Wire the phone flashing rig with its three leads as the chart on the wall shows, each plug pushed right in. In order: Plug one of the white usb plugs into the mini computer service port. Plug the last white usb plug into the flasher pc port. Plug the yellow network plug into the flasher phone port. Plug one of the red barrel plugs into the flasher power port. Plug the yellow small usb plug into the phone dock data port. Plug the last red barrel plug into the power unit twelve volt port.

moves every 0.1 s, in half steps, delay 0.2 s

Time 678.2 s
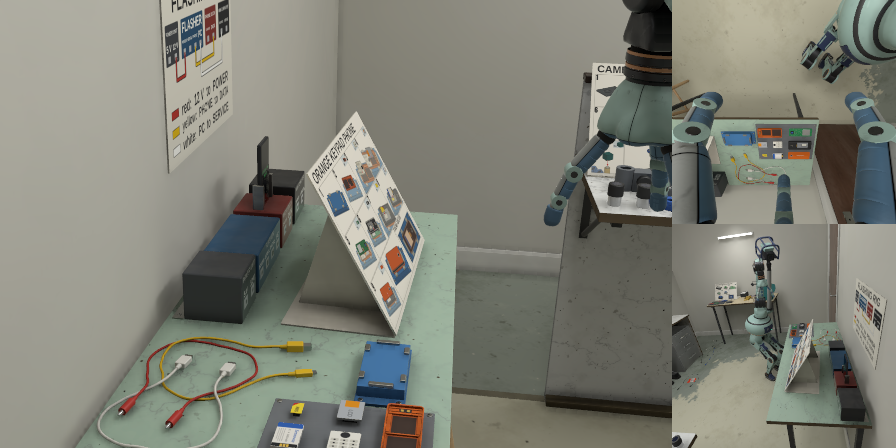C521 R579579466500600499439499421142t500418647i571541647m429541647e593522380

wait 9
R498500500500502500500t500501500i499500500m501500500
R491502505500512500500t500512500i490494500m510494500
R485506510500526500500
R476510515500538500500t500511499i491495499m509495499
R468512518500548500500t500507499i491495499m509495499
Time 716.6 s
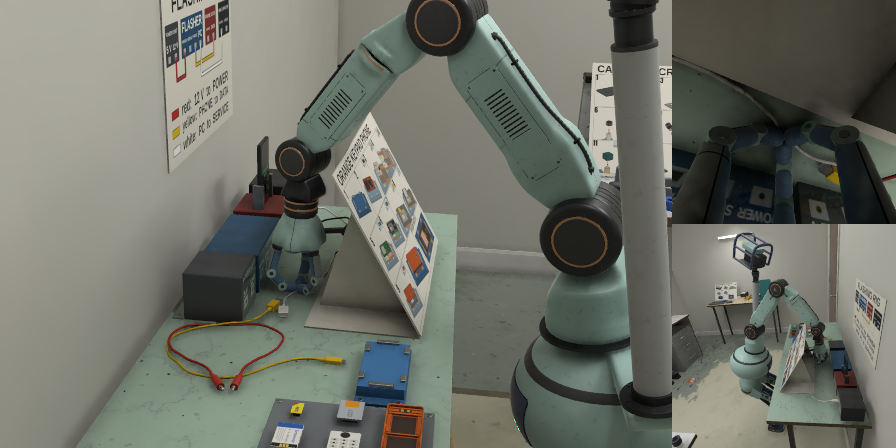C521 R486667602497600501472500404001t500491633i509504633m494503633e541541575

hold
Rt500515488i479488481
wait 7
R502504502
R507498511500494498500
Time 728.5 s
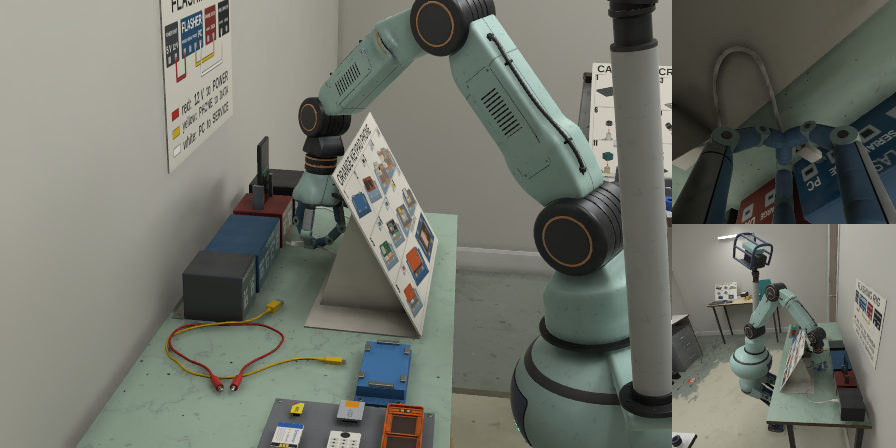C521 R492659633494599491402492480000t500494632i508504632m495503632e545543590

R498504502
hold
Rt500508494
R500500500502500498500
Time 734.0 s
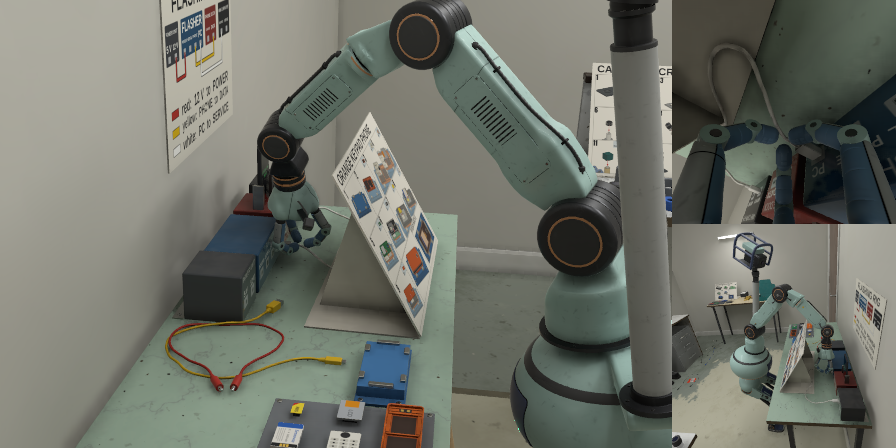C521 R486660638512595528402508517015t500484633i513508632m487507632e537547583

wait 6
R503486494
R505468489500498500500
R517452476498492498500
R532446465494484497500
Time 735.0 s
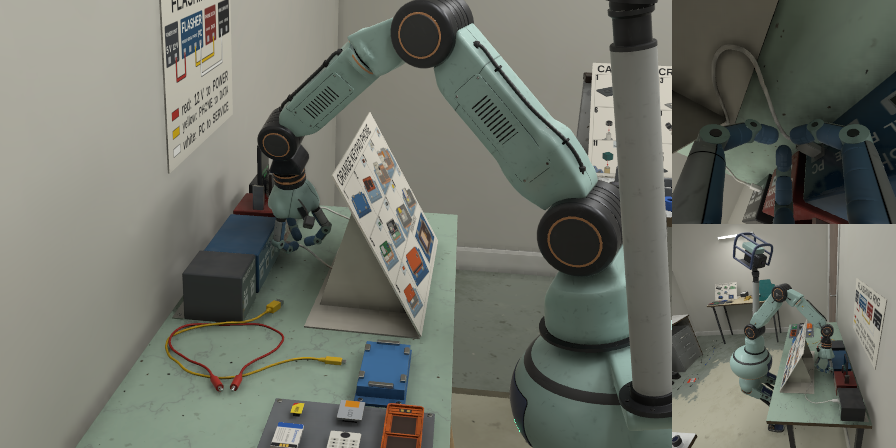C521 R486658637512595528402508516015t500485633i514508632m486507633e537547583

R547458455490474497500
R558478448486466496500
R534484435486474500500
R497480423485488504500
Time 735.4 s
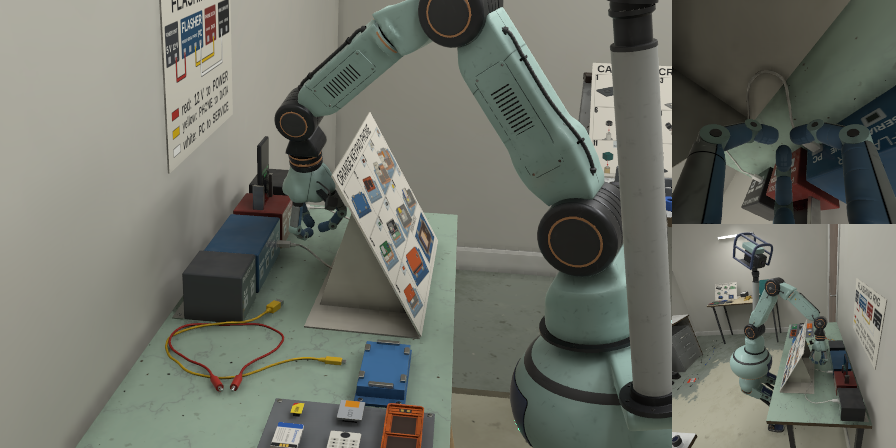C521 R492649630510596526401509504015t500485633i514508632m486507633e546538577

R463476421485504508500
R442474423487514511500
R439478421487518511500
R446484411487518511500
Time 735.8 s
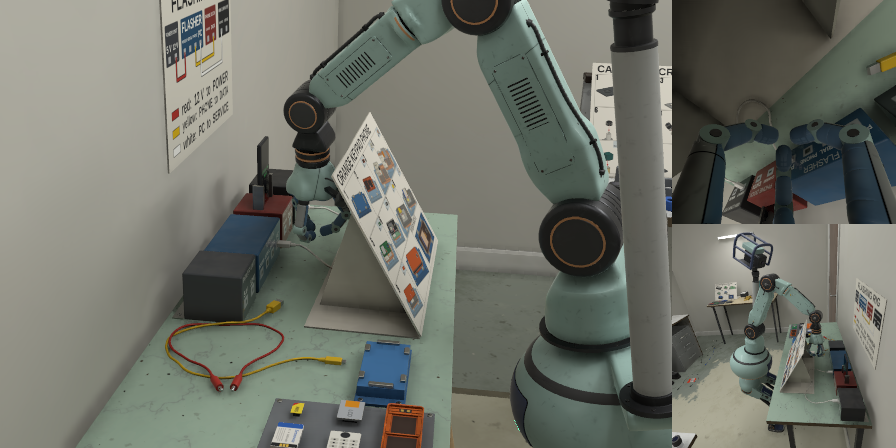C521 R493645614504598517400506493015t500485633i514508632m486507633e553532570

R454490408488516513500
R460494411488514513500
R467498422489512509500
R471502432489508509500
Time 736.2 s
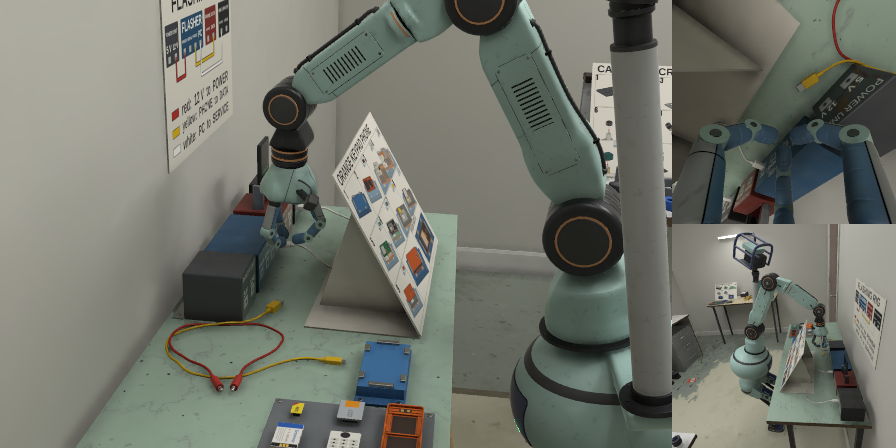C521 R481641593497600509400496506015t500485633i514508632m486507633e553532566

R479510451491506507500
R486516466
R492514481496502502500
hold
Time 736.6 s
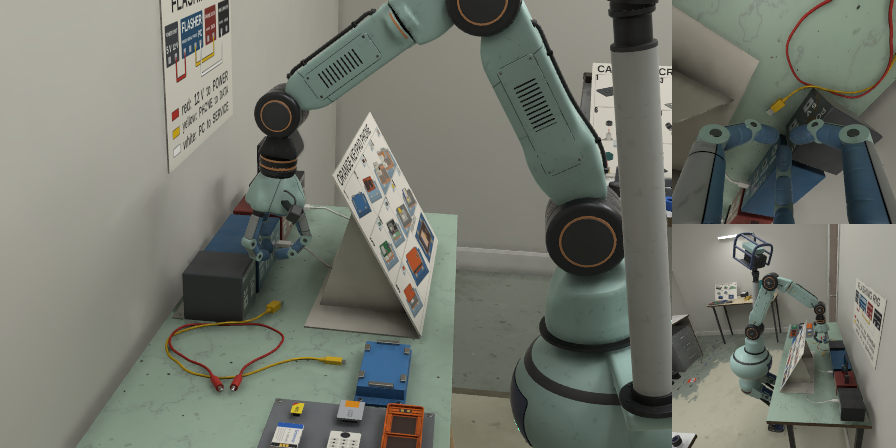C521 R476642580492600503401492513015t500485633i514508632m486507633e552532564

hold
hold
R516518502t500504500i497498500m503499500
R532536504500502500500t500505500i496497500m504498500
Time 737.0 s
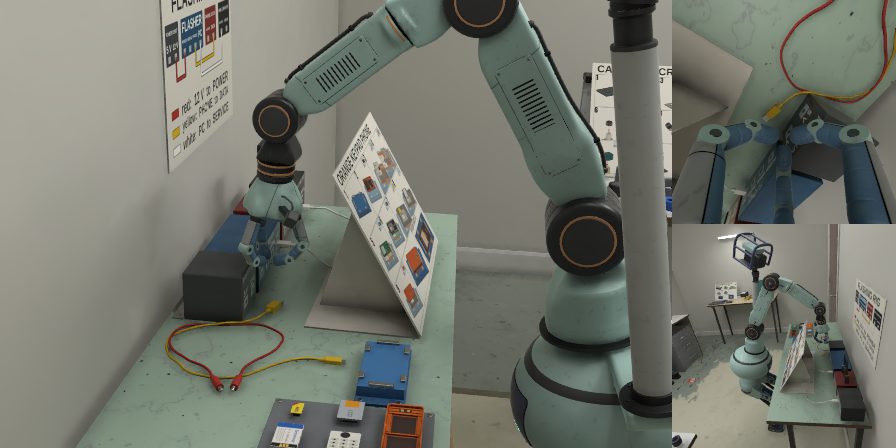C521 R475643578492600501401492513015t500485633i514508632m486507633e551532563

R544546505t500505500m504498500
R543552507t500505500i496498500m504497500
R515548510t500505500i496498500m504497500
R482542514t500505500i496498500m505498500
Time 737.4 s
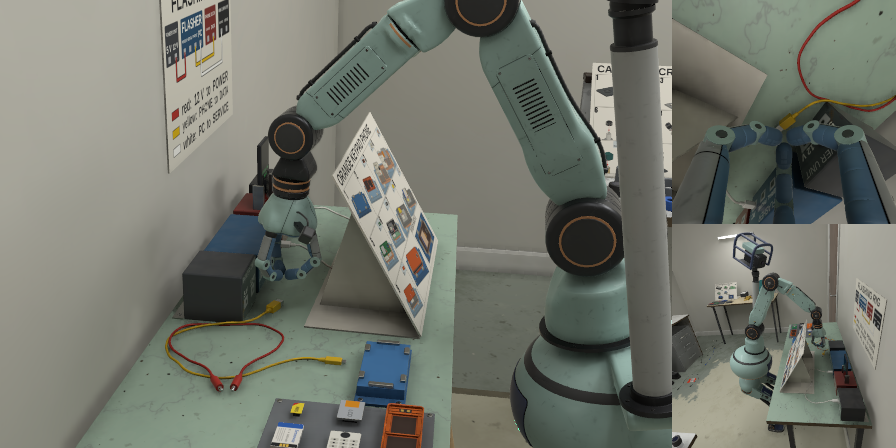C521 R482651579492600501401492514006t500490633i510506632m490506633e552532564

R462536514500498502500t500504500i496497500m505498500
R459532509t500501499i499499499m502499499
R473526505t500504497i496497497m504497496
R490522503t500504497m505497496
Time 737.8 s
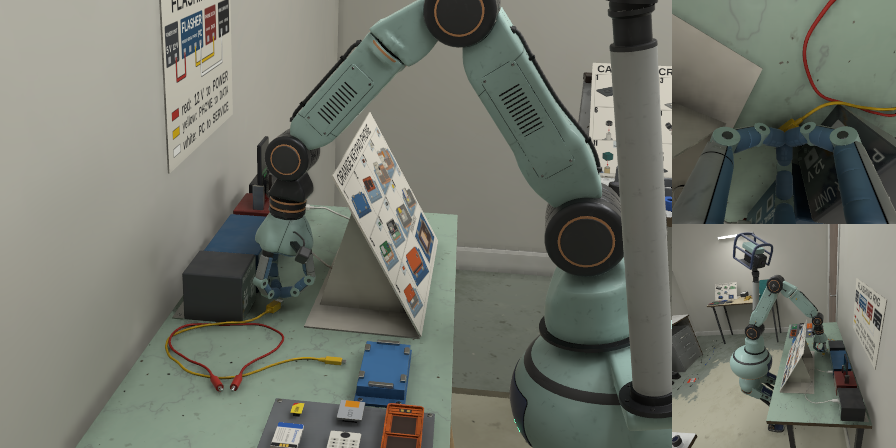C521 R478660582491600501401491514000t500493634i507504634m493504634e546536566

R498514502
hold
Rt500509494i489493492m511493491
Rt500515489i482489484m518489483
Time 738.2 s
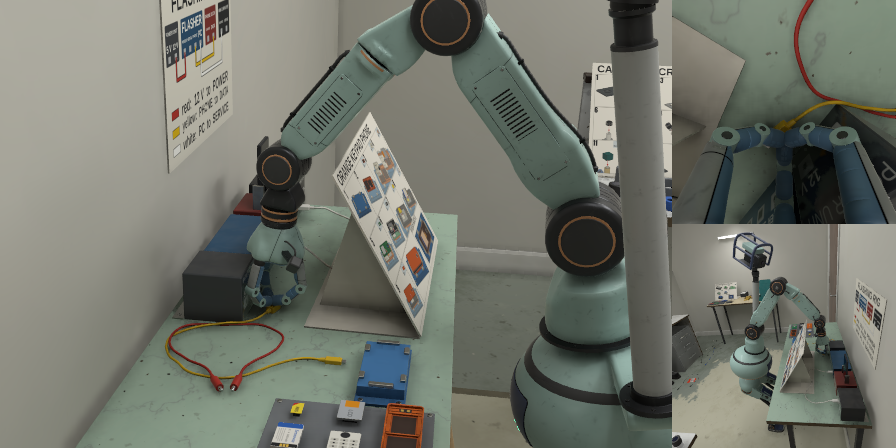C521 R476664582491600501401491513000t500494633i507504633m493504633e541539567

Rt500517486i479488479m521487478
R504502498i480488480
R508502499
R514500500t500516487
R518500500m520487479
R522502500
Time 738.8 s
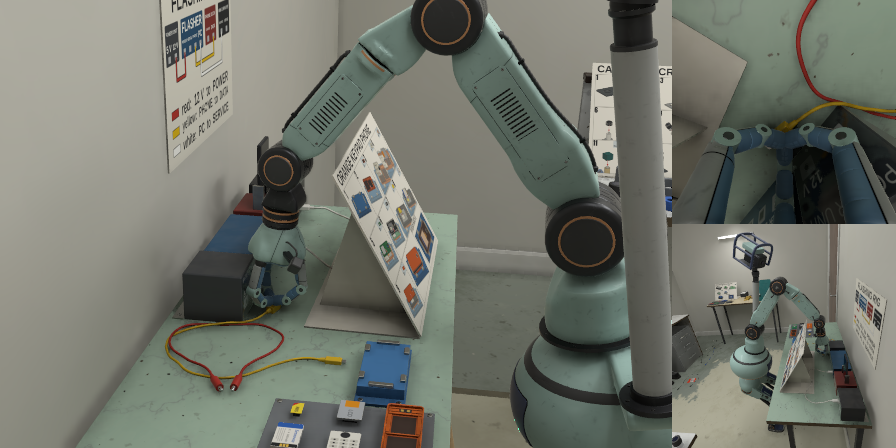C521 R476664582491600501401491513000t500495632i506504632m494504632e541539567

R524502501
R520500500
R514500500
R508498499
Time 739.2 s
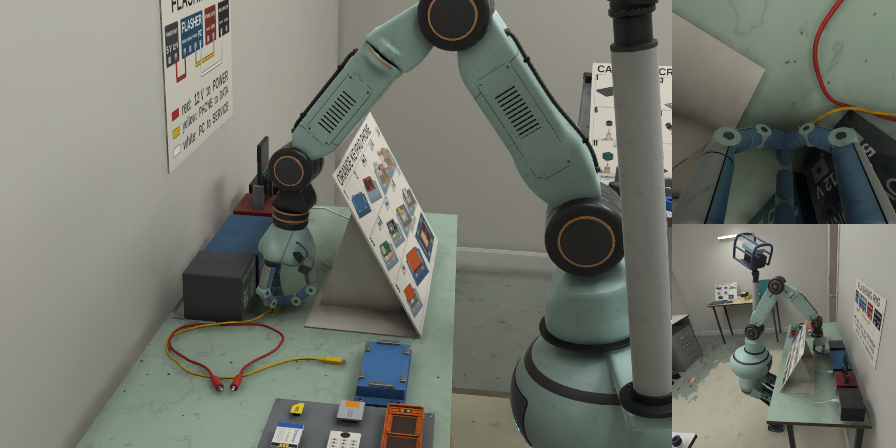C521 R480664582491600501401491513000t500495632i506504632m494504632e544537567

R502496500
R500488500
R500482500t500514489i482488483m519488482
R500486500t500510492i487492488m514492487
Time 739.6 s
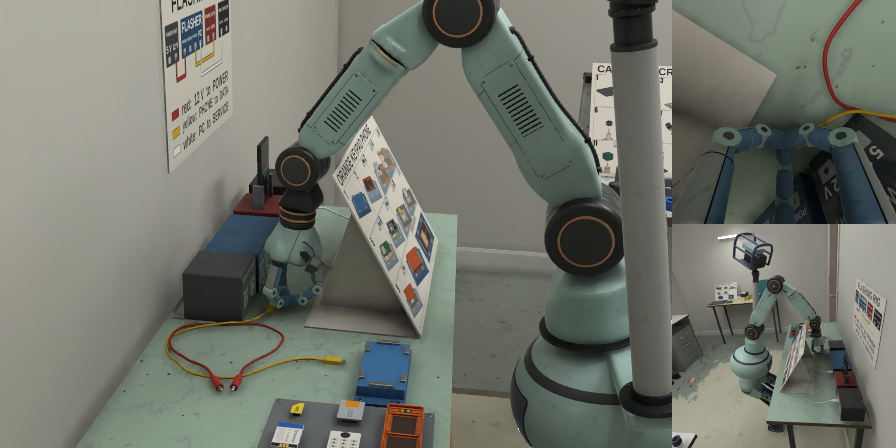C521 R483664582491600501401491513000t500495632i506504632m494504632e545536567

Rt500506495i492495493m509495492
Rt500501498i497499497m503498497
Rt500500499i499500499m502500498
R500498500t500500499m502500498
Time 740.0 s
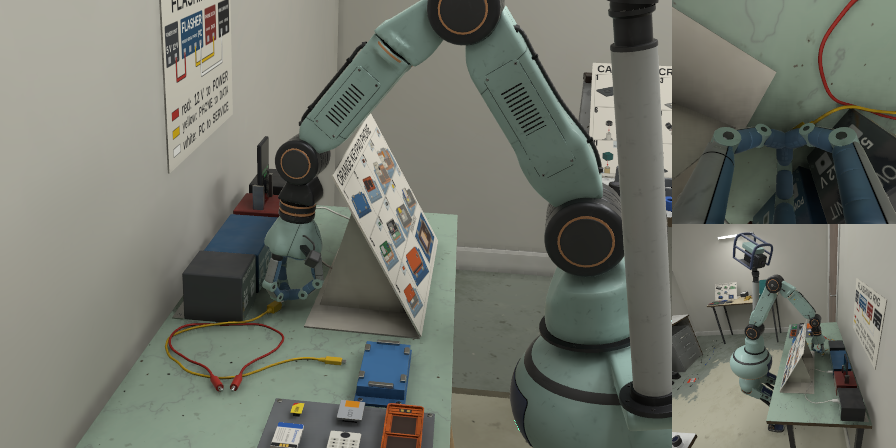C521 R483661582491600501401491513000t500495632i506504632m494504633e547535566

R498490498498500500500t500494500i504503500m496503499
R494484495494500501500t500483502i514509501m486508500
R491486493489500505500t500480500i520512501m480512500
R487492490487500507500t500480501
R485496488485500506500t500488500
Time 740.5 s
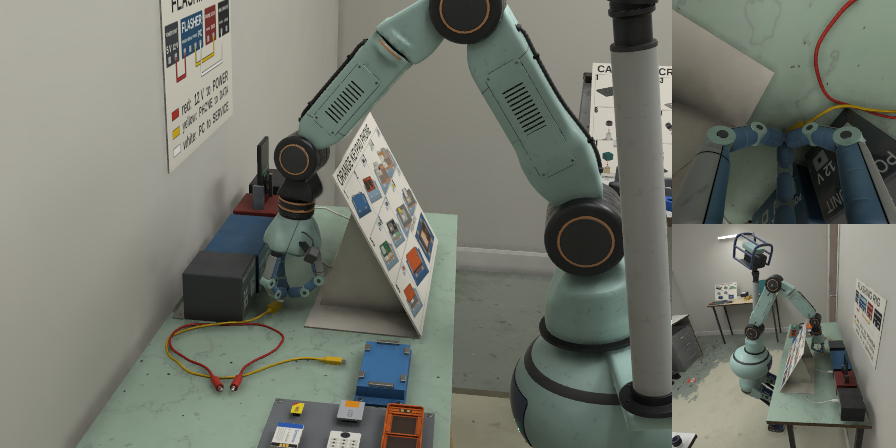C521 R482659582490600499401491514009t500487633i510507632m490507632e548535566

R485498490485500506500t500494500m496502500
R485498490485500506500t500499499i502500499
R487498490485498506500
R489498491487498507500i500499500m500499500
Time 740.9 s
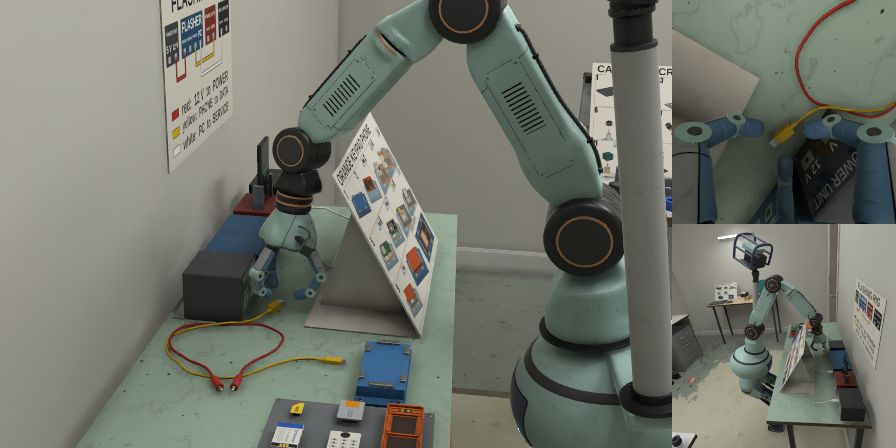C521 R479658579486598489402488515047t500468633i527517633m473517632e547535567

R491498493491500505500
Rt500501500m500499500
hold
Ri500499500
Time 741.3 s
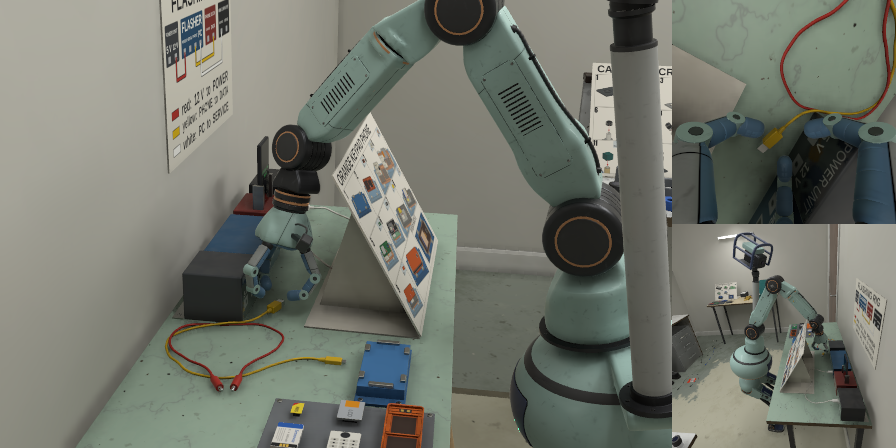C521 R477658577482596480402485516047t500468632i527516633m473516632e547536569

hold
hold
R496508498498500500500
R494518495
R494524495
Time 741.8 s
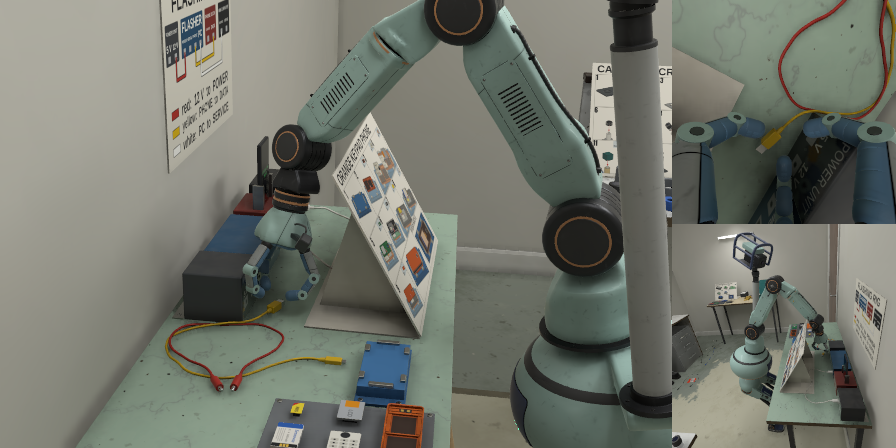C521 R476658577482596480402485516046t500469632i527515633m473516632e547536569

R498528496
R498526498
R500520500
R500514500
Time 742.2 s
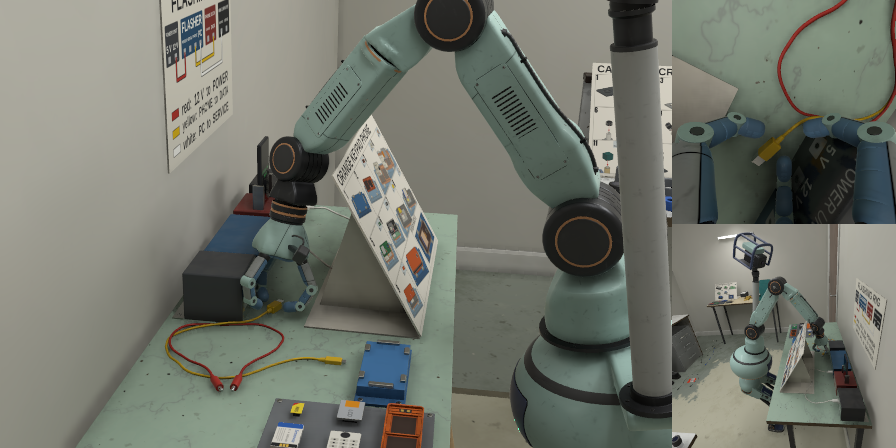C521 R476663576482596479402485516046t500469632i527515633m473516632e543538570

R500508500
R504504498
R508502499500500496500
R512502497503500492500
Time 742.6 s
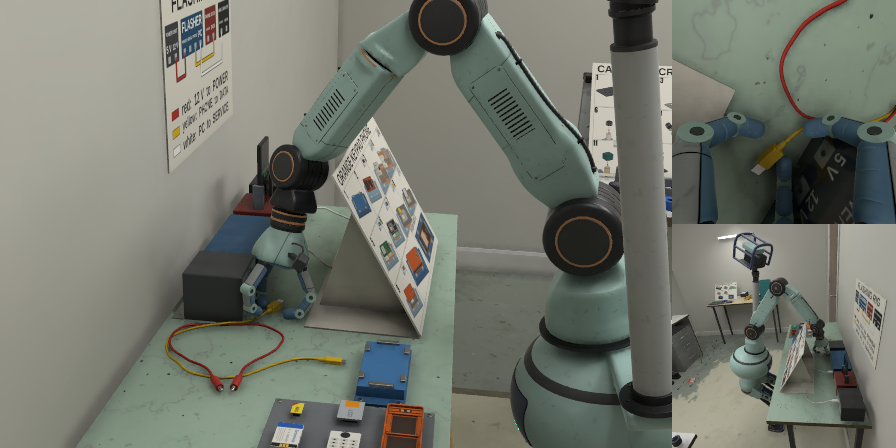C521 R476666576482596479402485516046t500469632i527515633m473516632e541540570

R515502496505500491500
R517500496505500491500
R519500496505498489500
R519500496505498489500
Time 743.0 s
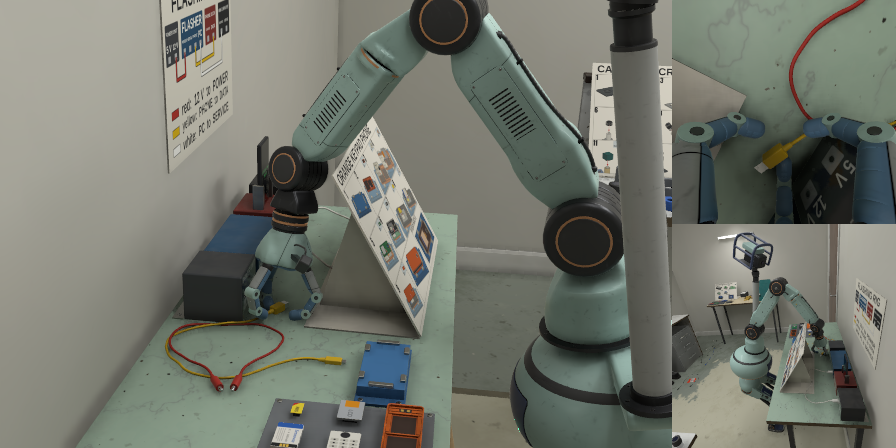C521 R478666575487597481402490516046t500469632i527515633m473516632e541539569

R514500498505500491500
R510500497503500494500
R506500499500500496500
R502500498
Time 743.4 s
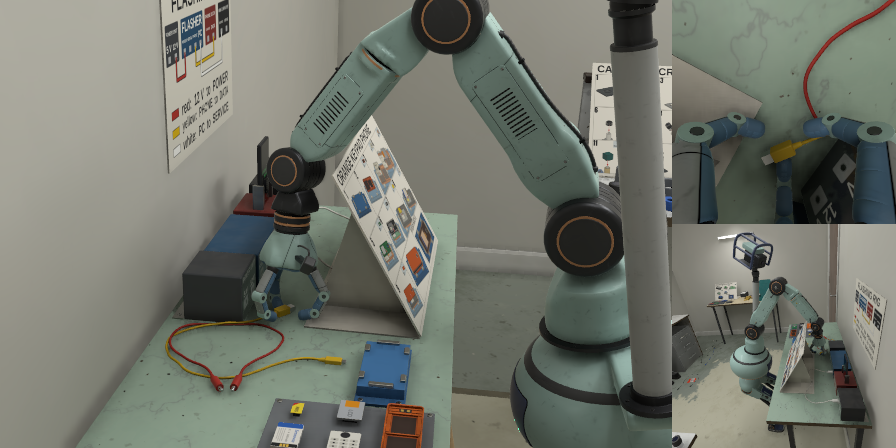C521 R482666575494599485401496515046t500469632i527515633m473516632e542539568

hold
hold
hold
R500482500500502500500t500510500i489494500m510494500
R500466500500508498500
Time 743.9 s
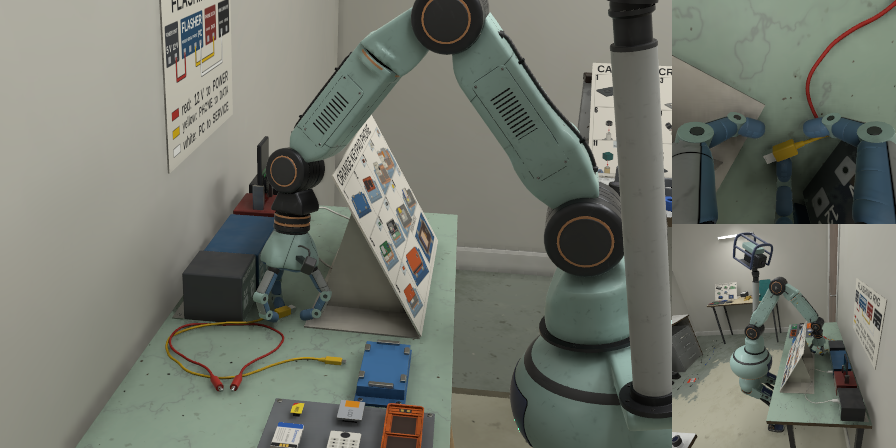C521 R483666574495599485401498515046t500469632i527515633m473516632e542539568

R502458498500524496500t500506500m510494500
R502458496502540496500t500503500m505497500
R502466496501556494500t500502500
R500476496501566492500
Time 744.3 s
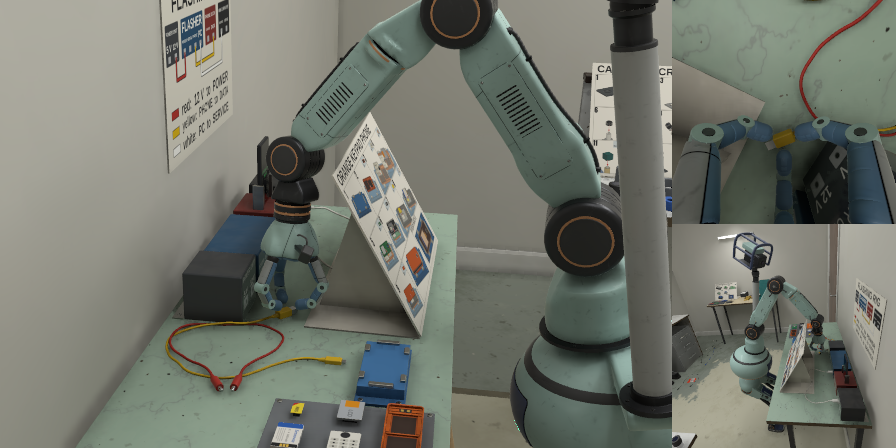C521 R483660574495599486403499523026t500478632i518510633m482511633e545536567

R498482496501570494500t500499499i499499499m501499499
R501486494501572494500t500502498i495497497m505497497
R501488494501572494500t500502500i499500500m501500500
R498488496500572496500t500503499i497498498m503498498
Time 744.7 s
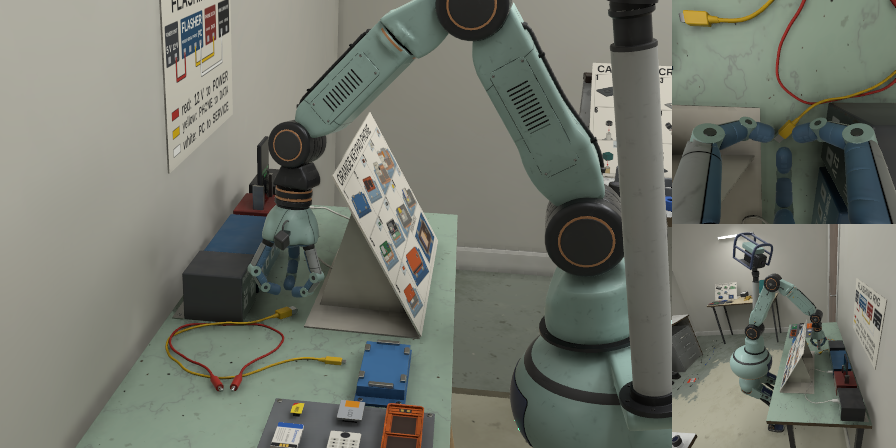C521 R483655574494599489420502559023t500480633i516509633m484509633e550533565

R496490498500572496500t500501501i502501501m498501501
R496492496498572496500i502501501m498501501
R496492496500572498500
R496490496500572498500
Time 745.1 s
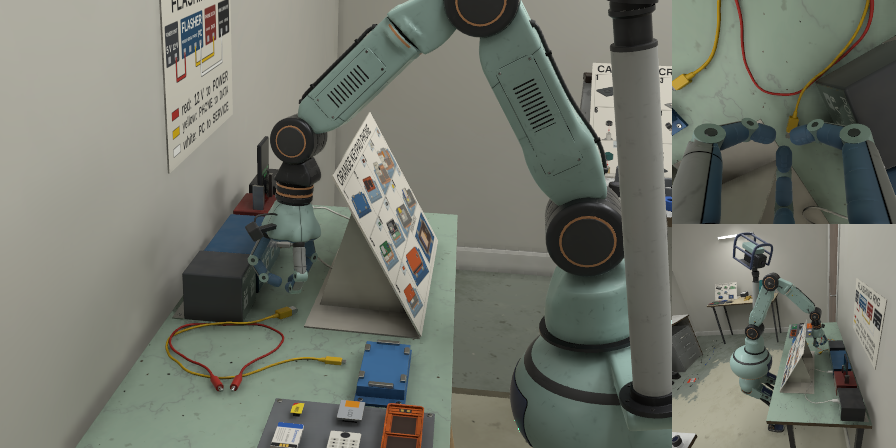C521 R483652573493600493462504592017t500482631i514508631m487508631e552532563

R496492496500570498500
R496494498500566500500
R496498498500556502500
R496502498498546500500
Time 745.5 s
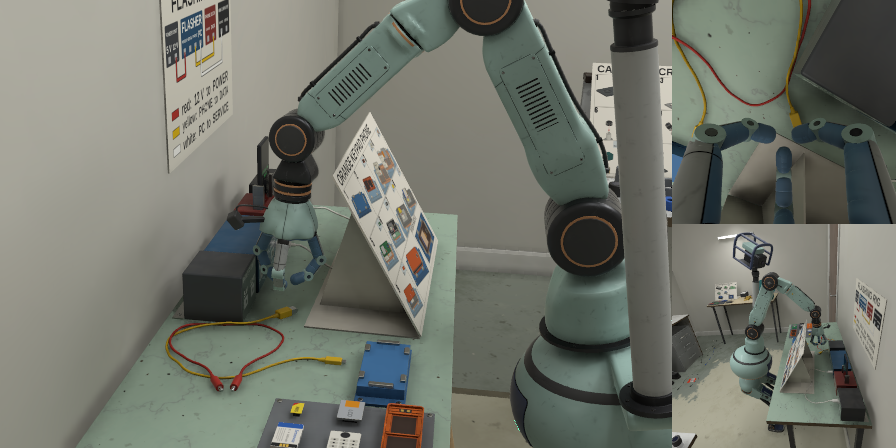C521 R482650572493600497515504599020t500481632i516509632m485509632e553531562

R498512498498534500500
R498518498500522500500
R500512498500512500500
R500504500
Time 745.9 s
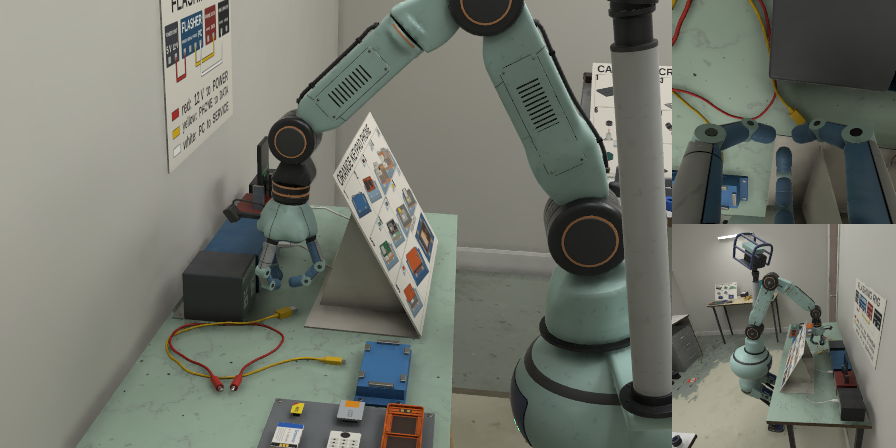C521 R481651571492600499554505584020t500481632i516509632m485509632e552532562

hold
hold
R497520508508494497500t500494500i505503500m494503500
R496540514515488496500
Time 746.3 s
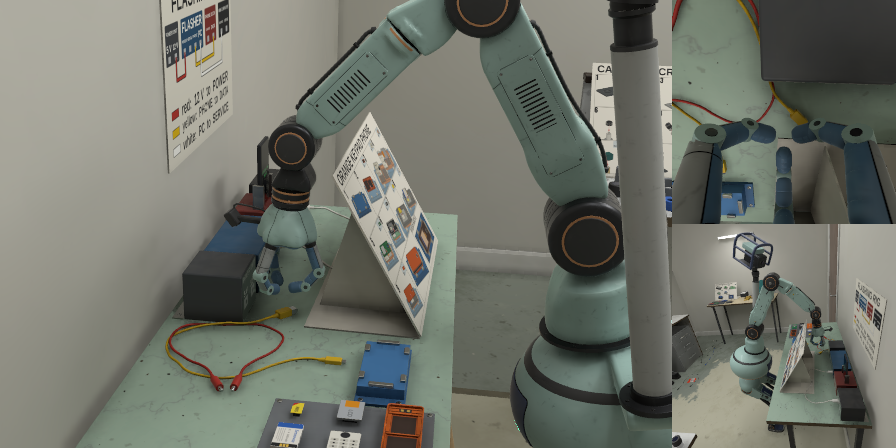C521 R481652571492600500559505581020t500481632i516509632m485509632e551532562

R494552513513488495500
R497554510509490495500
R497546506506494497500
R498530502
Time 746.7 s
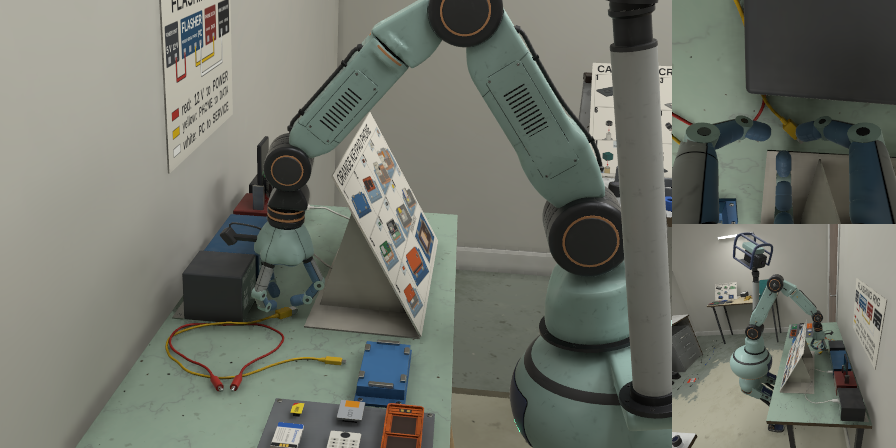C521 R481659574494600507553497585031t500476632i520511632m480511632e546535562

R496514498
R495506493
R491500489500502500500
R487500488500504500500
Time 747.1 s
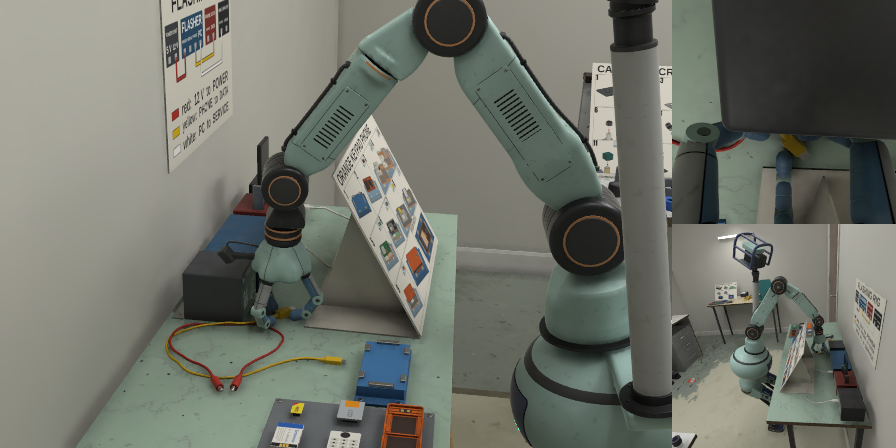C521 R480667574496599509551494586032t500475632i521512632m479512632e541539562

R485500488498508502500t500500501
R487500490494512503500
R493504495487508505500
R498506498483502508500
